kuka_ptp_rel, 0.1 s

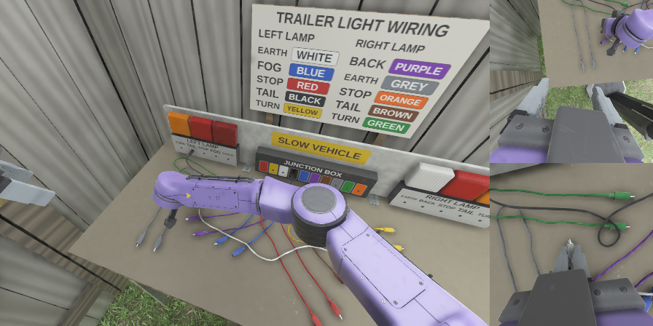R joints 81 -18 78 57 28 98 -110, 540 146 27, 48 -16 -86, -31 -95 0, 11. L joints 149 103 69 122 -26 -134 43, 376 406 303, 31 -21 -93, -54 -84 0, 80. Torso joints 750. Base. Head 0 46. Camera 131 1 627, 69 1 -72, 1 -100 0

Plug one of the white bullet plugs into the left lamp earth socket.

R: PTP_REL {A1 0.00, A2 -0.03, A3 -0.02, A4 -0.06, A5 0.04, A6 -0.03, A7 -0.01}
R: GRIP(0.1)
